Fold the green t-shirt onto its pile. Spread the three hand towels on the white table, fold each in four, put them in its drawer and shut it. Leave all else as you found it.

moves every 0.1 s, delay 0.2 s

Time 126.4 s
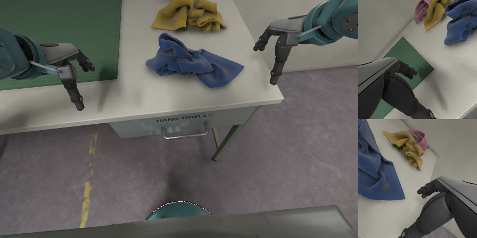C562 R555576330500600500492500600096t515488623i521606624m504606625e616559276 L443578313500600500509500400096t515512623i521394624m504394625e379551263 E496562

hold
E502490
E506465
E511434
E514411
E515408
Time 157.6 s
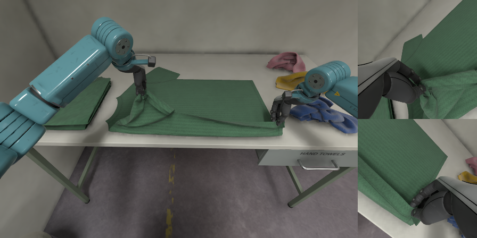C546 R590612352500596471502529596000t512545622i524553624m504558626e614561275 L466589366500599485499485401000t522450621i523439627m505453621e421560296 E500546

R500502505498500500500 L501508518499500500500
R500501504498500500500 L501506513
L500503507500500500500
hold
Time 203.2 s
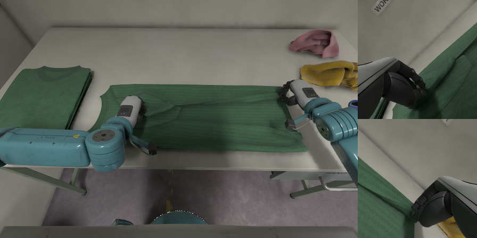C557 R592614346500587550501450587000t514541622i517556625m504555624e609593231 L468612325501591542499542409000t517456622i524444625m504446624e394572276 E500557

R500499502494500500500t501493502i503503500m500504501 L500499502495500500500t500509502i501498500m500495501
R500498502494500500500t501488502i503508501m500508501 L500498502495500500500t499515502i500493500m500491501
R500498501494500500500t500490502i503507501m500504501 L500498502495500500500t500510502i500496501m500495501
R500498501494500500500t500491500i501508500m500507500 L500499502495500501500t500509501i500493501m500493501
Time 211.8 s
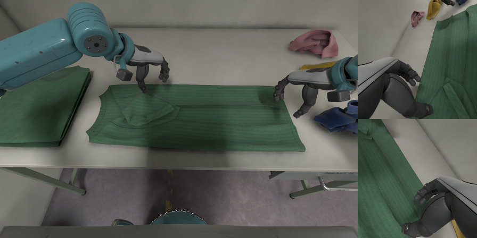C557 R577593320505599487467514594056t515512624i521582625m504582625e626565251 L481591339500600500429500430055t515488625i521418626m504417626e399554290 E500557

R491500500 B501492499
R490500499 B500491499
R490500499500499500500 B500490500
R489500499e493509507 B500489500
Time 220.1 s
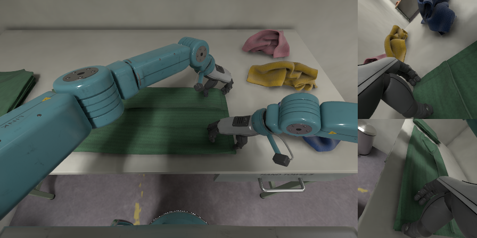C557 R535618303500600500409500541055t515512624i521581625m504581625e622555267 L534618354498600508403500475055t515488625i521419626m504418625e460558298 E500557

Rt500512498i500493499m500495499 Lt501488498i500508499m500505499
Ri500493499m500495499 Lt500494499m500504500
Rt500504500m500496500 L500501500t500498500m500503500
Rt500500501i500499500 Lt500501501i500501501
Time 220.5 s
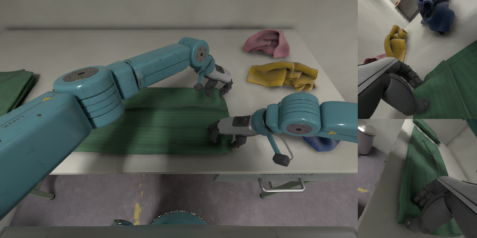C557 R535618303500600500409500541039t516523624i521575625m504578625e622555267 L534618354498600508403500475037t515476623i521426625m504423624e460558298 E500557

Rt500493502i500502501m500499501 Lt500506501i500498501m500501501
Rt500492501i500503501
Rt500495501i500500501m500498501 Lt500503501i501500500
Rt500498500m500497500 Lt500499500i500501500
Rt500503500i500499500m500499500 Lt500493499i500504499m500501499
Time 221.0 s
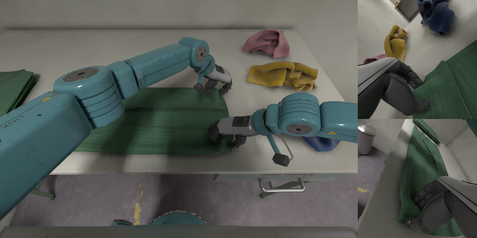C557 R535618303500600500409500541037t515522624i521573625m504575625e622555267 L534618354498600508403500475038t515479624i521427625m504426625e460558298 E500557

Rt500508499i500496499m500498499 Lt501489498i500507499m500503499
Rt500509499i500495499m500497499 Lt501488498i500508499m500504499
Rt501513497i500492498m500495498 Lt501484496i500510498m500505499
Rt501514496i500491498m500494499 Lt501485496i500510498m500506499
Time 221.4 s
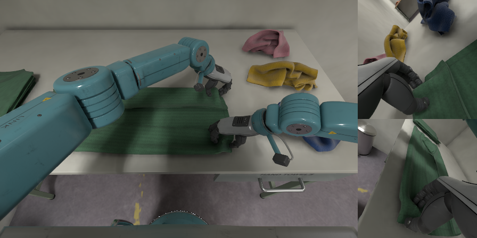C557 R535618303500600500409500541032t515525624i521571625m504573625e622555267 L534618354498600508403500475028t516472623i521432624m504428624e460558298 E500557

R500501500t501515496i500490498m500494499 Li500508498m500505499
Rt501512496i500491498m500495499 Li500506499m500504500
Rt501510497i500492498m500495499 Lt500497499m500503500
Rt501508497i500492498m500495499 Lt500496499
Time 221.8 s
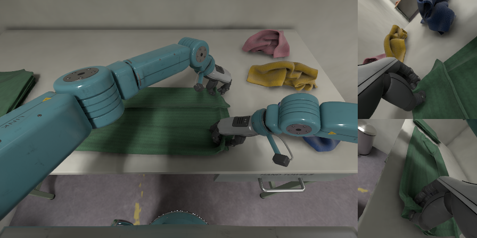C557 R535618303500600500409500541009t516540620i521562623m504566624e622555267 L534618354498600508403500475008t516460620i521440623m504434623e460558297 E500557

Rt501508498 Lt500495499i499505499m500503500
Rt501510497i499491498m500496500 Lt501493499i499506499m500503500
Rt501511496i499490497 Lt501490497i499508497m500504499
Rt502513495i499488496m500495499 Lt501487496i500511497m500505499
Rt502514495i500487496m500494499 Lt502486495i500511496
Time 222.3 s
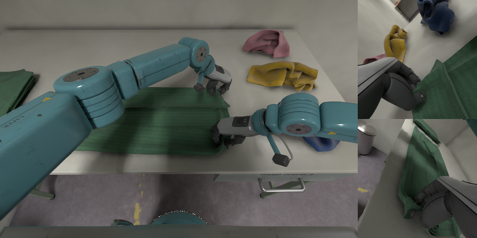C557 R535618303500600500409500541005t516542621i521561624m504562623e622555267 L534618354498600508403500475007t516460621i521441624m504437624e460558297 E500557

Rt502516493i500486495m500494498 Lt502484493i500513495m500505498
Rt503520491i499483493m501493497 Lt502480492i499516494m500506498
Rt503521490i499482493m501492497 Lt502479490i499517493m500507497
Rt503522490i499482493 Lt503477490i499518493
Rm500492497 Lt503476489i499519492m500508497
Rt502523489i498481492m500491497
Lt502476488i497520491m500508497
Lt502475488m501508497
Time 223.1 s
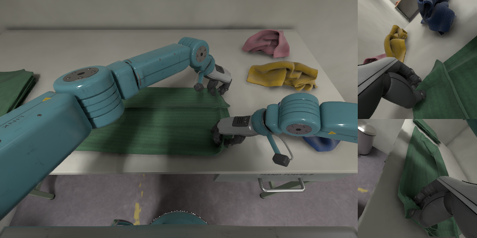C557 R535618303500600500409500541002t516542622i522560625m505560624e622555267 L534618354498600508403500475002t517459622i523442625m504441624e460558298 E500557

Rt503524489i498480492m500491496 Lm501508497
hold
Rt503524488
Rt503525488i498479491m500490496
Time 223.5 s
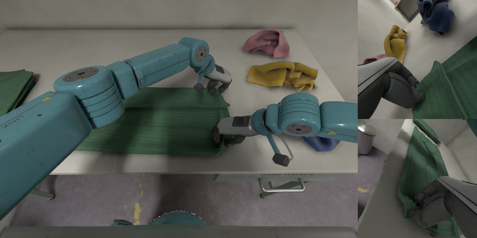C557 R535618303500600500409500541002t516542622i522559625m505559625e622555267 L534618354498600508403500475002t514459622i516442624m504443624e460558298 E500557

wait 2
Rt502526487m501490495
hold
Rm501489495
hold
R499497499 L499496501
R499492499 L498491501
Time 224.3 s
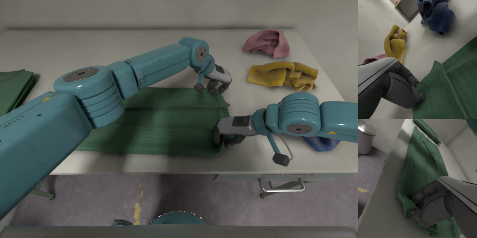C557 R535618303500600500409500541002t517542623i524559625m505559625e622555267 L534618354498600508403500475002t514459622i516442624m504443624e460558298 E500557

R498487499 L498486501
R497483500 L498484501i503521492
R497481500 L498481501
R497480499 L498480500t504474487m500508496
